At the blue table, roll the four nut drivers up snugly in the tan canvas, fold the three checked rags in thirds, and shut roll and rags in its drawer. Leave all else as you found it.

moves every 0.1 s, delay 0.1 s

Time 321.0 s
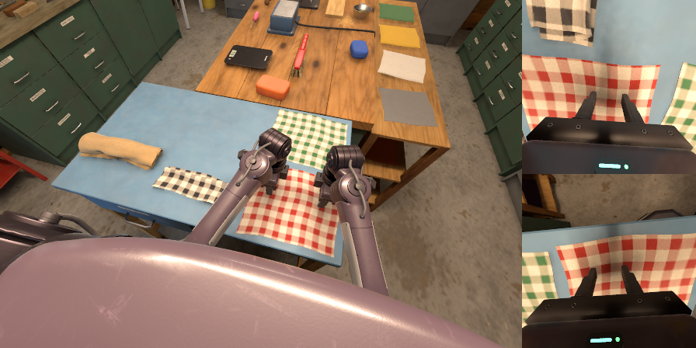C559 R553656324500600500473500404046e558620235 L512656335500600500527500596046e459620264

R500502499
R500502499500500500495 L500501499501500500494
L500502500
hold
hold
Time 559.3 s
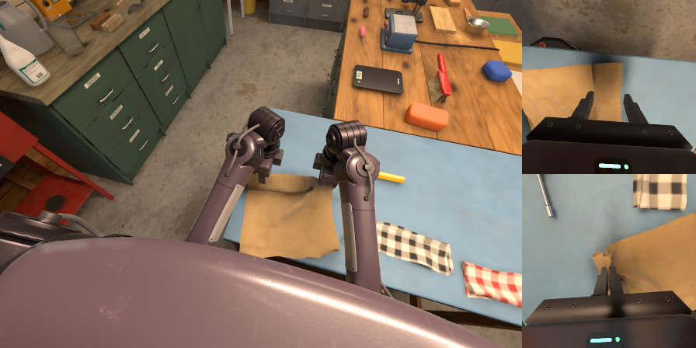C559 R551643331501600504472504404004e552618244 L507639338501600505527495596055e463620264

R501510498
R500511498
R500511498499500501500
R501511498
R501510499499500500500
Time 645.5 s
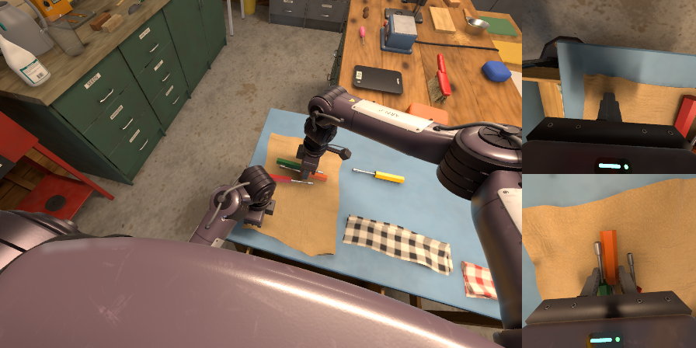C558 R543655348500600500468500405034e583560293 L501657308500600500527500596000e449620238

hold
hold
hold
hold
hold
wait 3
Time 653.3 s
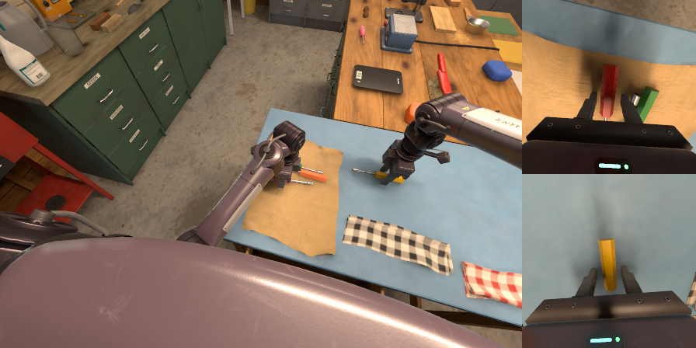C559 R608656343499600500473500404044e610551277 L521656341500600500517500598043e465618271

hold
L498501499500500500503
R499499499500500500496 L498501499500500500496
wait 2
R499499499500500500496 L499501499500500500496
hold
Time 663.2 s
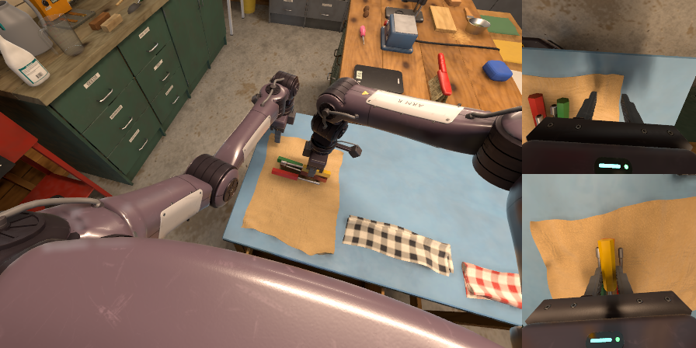C559 R546648344500600500468500405024e589551291 L521651385500600500531500595044e477594304

R500502498
R500502499
hold
hold
R499499498
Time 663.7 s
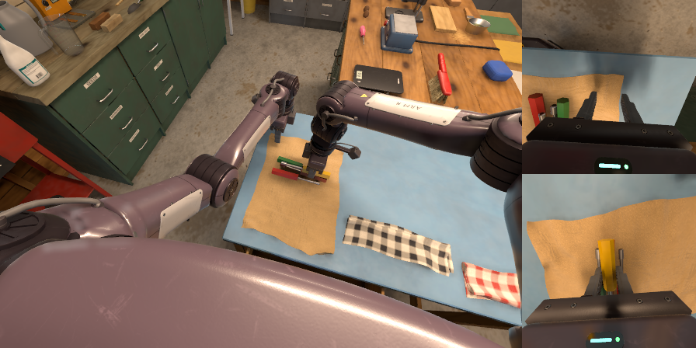C559 R546650344500600500468500405024e588551291 L521651385500600500531500595044e477594304

hold
hold
hold
R500499499500500500510
R500499499500500500506
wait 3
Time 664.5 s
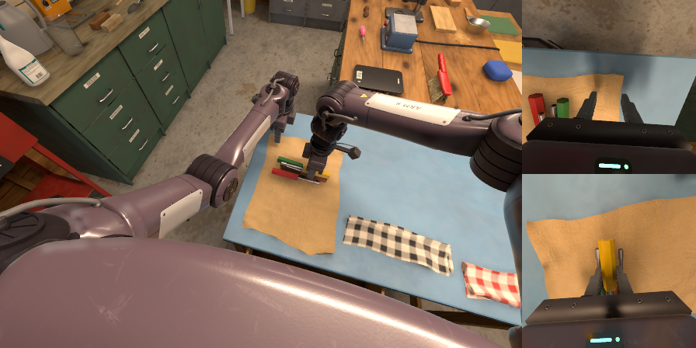C559 R546650344500600500468500405025e588551291 L521651385500600500531500595044e477594304

hold
R500499498500500500510
hold
hold
hold
hold
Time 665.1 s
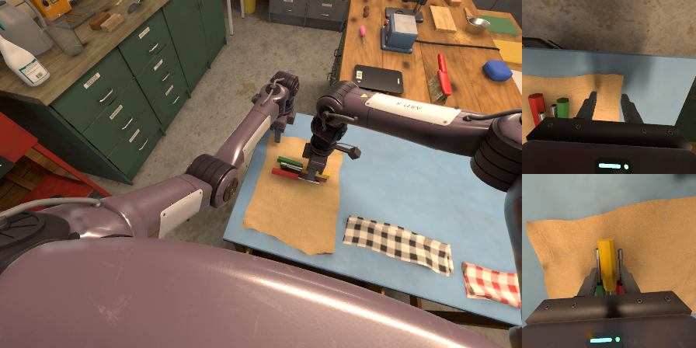C559 R546650344499600500468500405040e589551291 L521651385500600500531500595044e477594304

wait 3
R500494499
R500488499
R499486499
R500487499500500500503
R502487500e498490502
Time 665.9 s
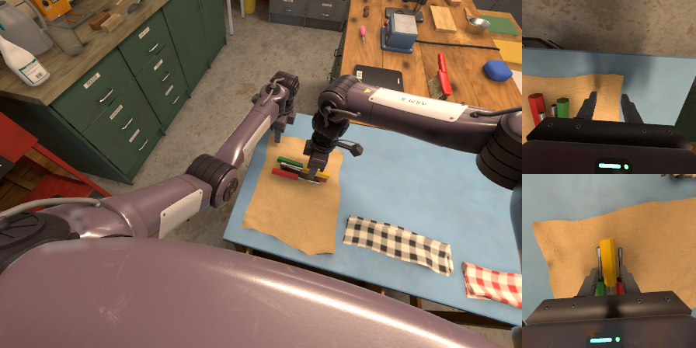C559 R546646344499600500468500405040e589549290 L521651385500600500531500595044e477594304

R505487503e497487502
R512491510 Le503496502
R519496516
R522499517 L500499497
R522499518
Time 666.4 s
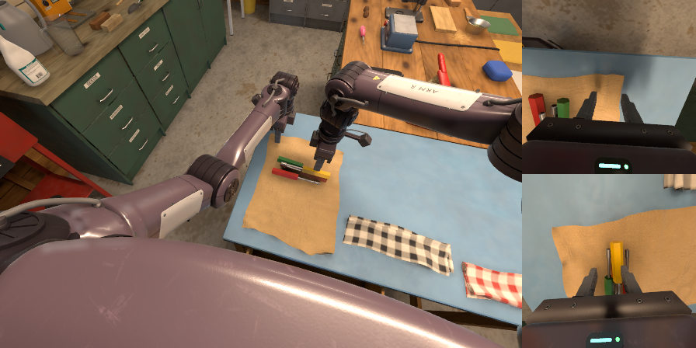C559 R551641349499600500468500405043e589545291 L521651385500600500531500595044e478594304

R521503518 L499499498
R520506518
R519509518
R517512518500499499500
R516516517
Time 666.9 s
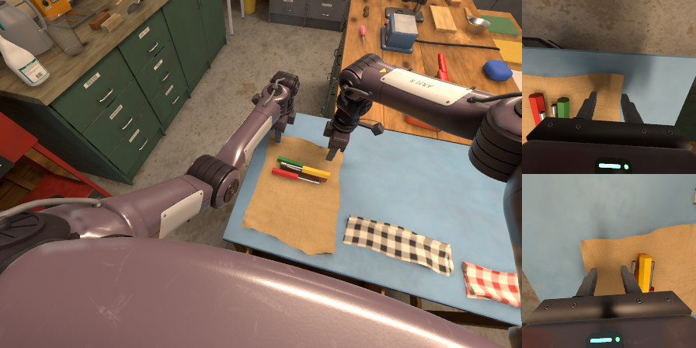C559 R563643360499600500468500405043e584548293 L521651385500600500531500595044e478594304

R514515516501499500500
R508507509
hold
hold
R500499495
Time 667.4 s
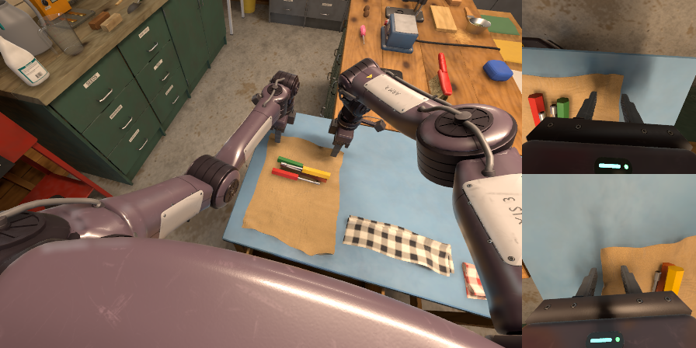C559 R569649367499600500469500405043e571555295 L521651384500600500531500595044e478594304

hold
hold
hold
hold
R500499495
R500499493
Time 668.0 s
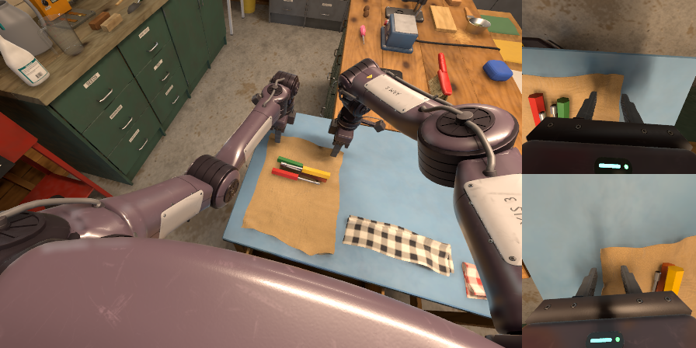C559 R569650367500600500469500405043e572555295 L521651385500600500531500595044e478594304

hold
hold
hold
hold
R500503492 L497503498
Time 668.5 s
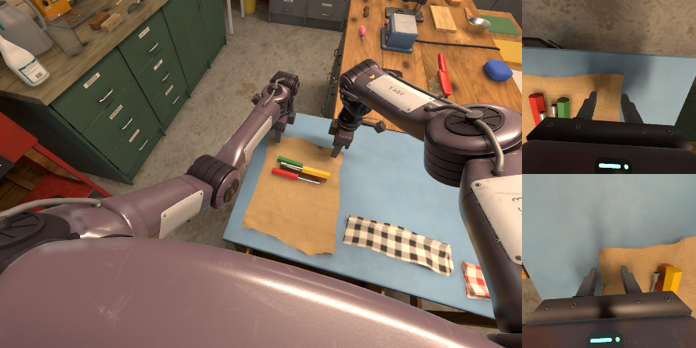C559 R569650367500600500469500405043e573555295 L521651385500600500531500595044e478594304

R501507488 L496508497
R502509488 L497510497
R502509491 L498509498
R501508494 L498508498
R499507496 L498506498
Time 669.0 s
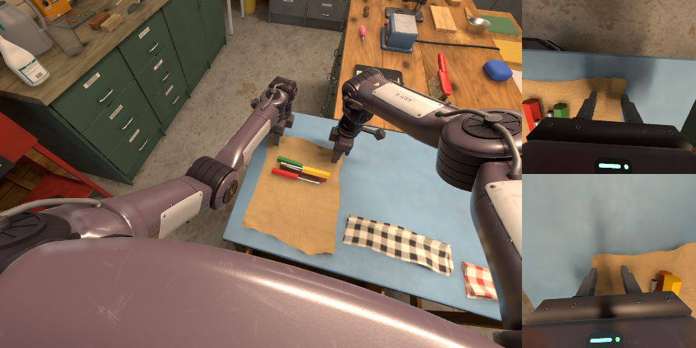C559 R570654363500600500469500405043e578555294 L520655384500600500531500595044e477595304

L499503498
R499500497
hold
hold
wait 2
R499499499
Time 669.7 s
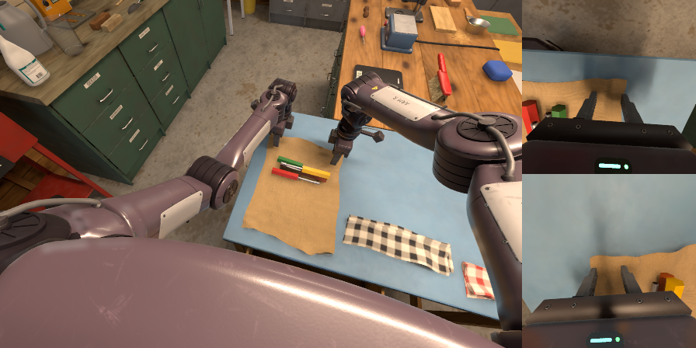C559 R570656363500600500469500405043e578557294 L520656385500600500531500595044e477594304

R499499500
hold
hold
hold
R500500498
R500501498
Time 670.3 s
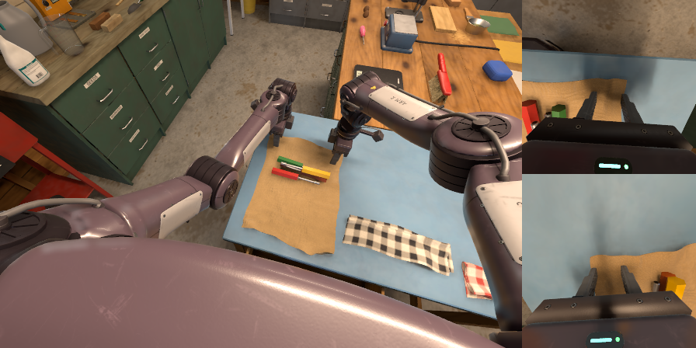C559 R570656364500600500469500405043e577557295 L520656385500600500531500595044e477594304

R500502498
R500502497 L499503498
R500503497
hold
hold
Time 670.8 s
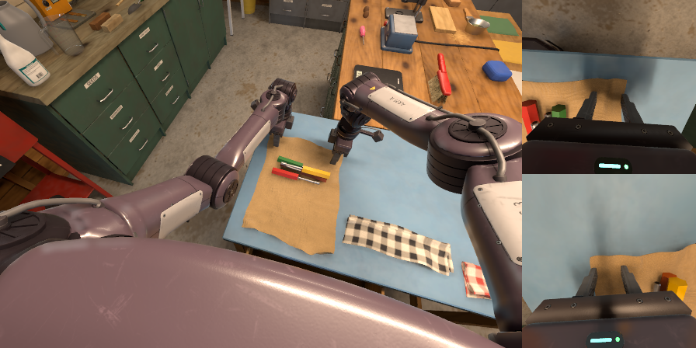C559 R570656364500600500469500405043e576558295 L520656385500600500531500595044e477594305

hold
R500503497500500500496 L499503498500500500495
hold
hold
hold
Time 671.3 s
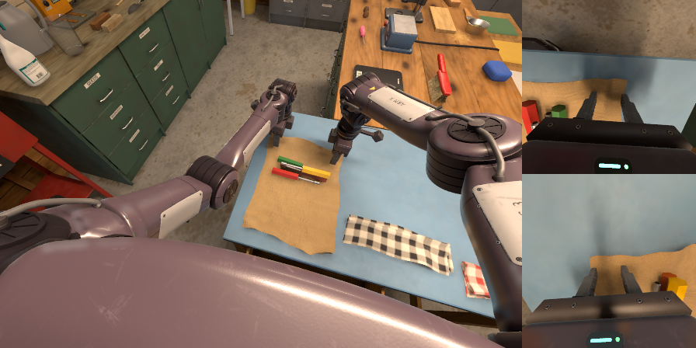C559 R570656364500600500469500405043e576558295 L520656385500600501531499595044e478594305

hold
hold
R499503497500500500495 L498503498500500500495
R499503496 L498504497
hold
hold
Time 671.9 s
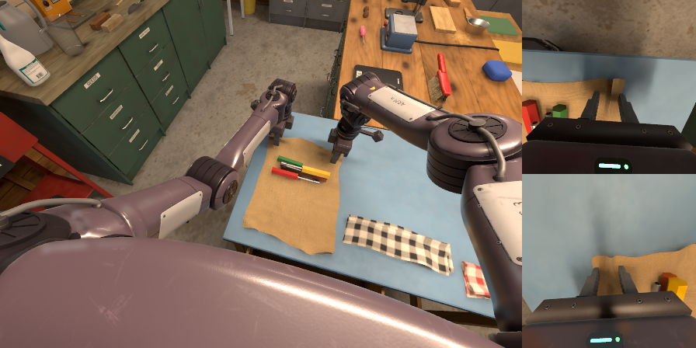C559 R570656364500600501469500405034e577558295 L520656385500600501531499595034e477595304

R499503496499500500496 L498503497499500500496
R499503495 L498503496
R499503494500500500495 L498503496500500500495
L498504495
R499504494500500500496 L498504495499500501496
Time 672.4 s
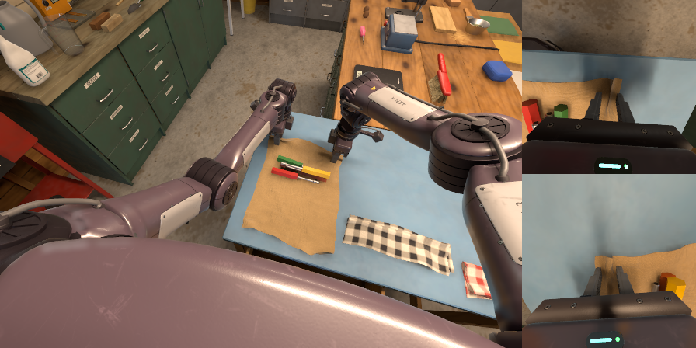C559 R570656364500600501469500405026e578557294 L520656384501600501531499595026e477595303

R498503493 L498504494
R498503493499500500495 L498504495500500500495
R499503494 L498504495
R499503494499500500496 L498504495499500500495
R499503494 L498503495
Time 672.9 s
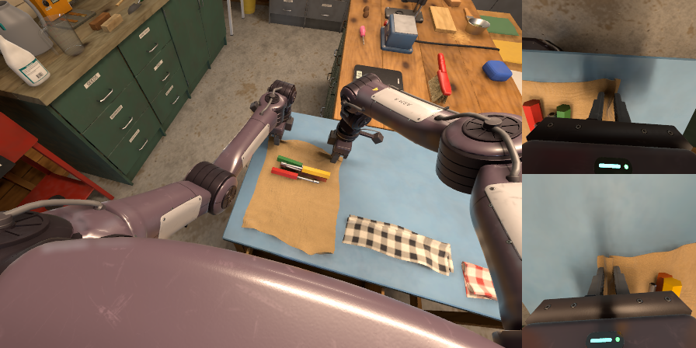C559 R569656362500600501469501405017e580557294 L520656383500600501531499595017e476597302

R499503494500500500496 L498503495499500500496
R499503494 L498503495
R499503494499500500497 L498503494499500501497
R499503494 L498503494
R499503494 L497504495
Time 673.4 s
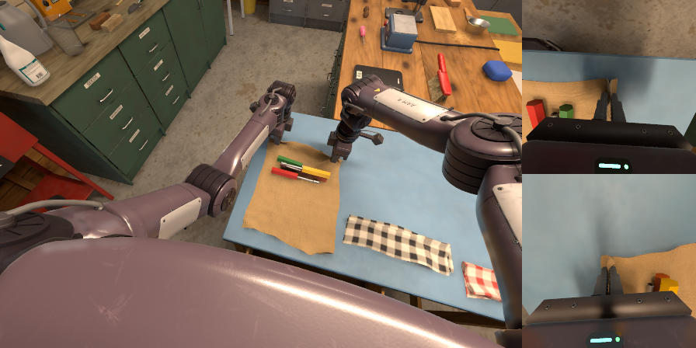C559 R569656361500600501469501405003e581556293 L519656382500600500531500595006e476598301

R499503494 L497504495
R499503494 L498504495
R499503494 L498504495500499500490
R499503494 L498504495
R499503495 L498505495
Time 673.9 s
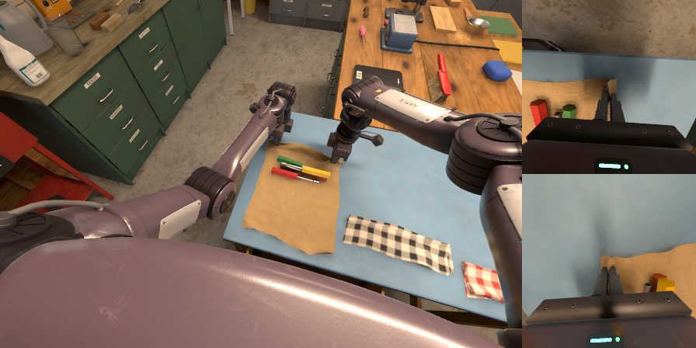C559 R569656360500600500469500405003e583556293 L519656381500600501531499595003e475599300

R499503496 L498505496499500500500
R499503496
L497505497
hold
hold
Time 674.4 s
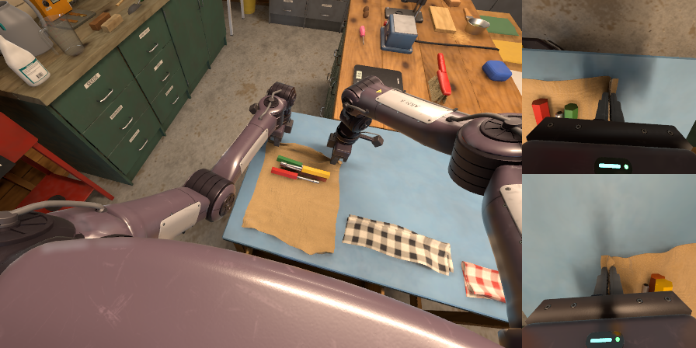C559 R568656360500600500469500405003e583556293 L519656380500600501531499595003e475600300

hold
R499503497500500500500
R500499496502499500500 L496499497501500499500
R501493495504499499500 L495494495504500498500
R501489494506500498500 L496491494506500498500
R499487494507500498500 L496489493507500498500
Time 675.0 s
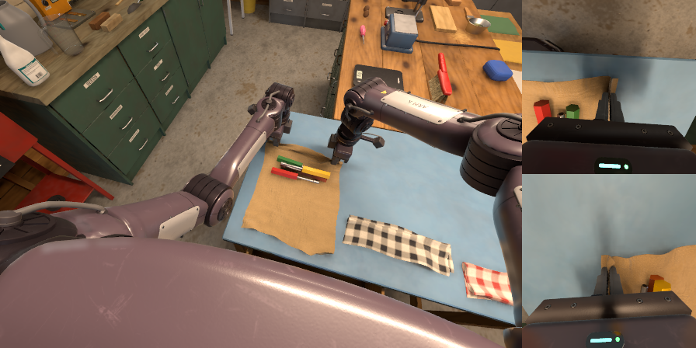C559 R569655358501600503470503405003e588554290 L518655379502600503531496595003e473603296

R498488493508500497500 L497488493508500498500
R498489493508500497500 L497489494508500498500
R499490493508500498500 L497490494508500497500
R499491493508500498500 L498491494508500497500
R498492492508500497500 L498492493508500498500
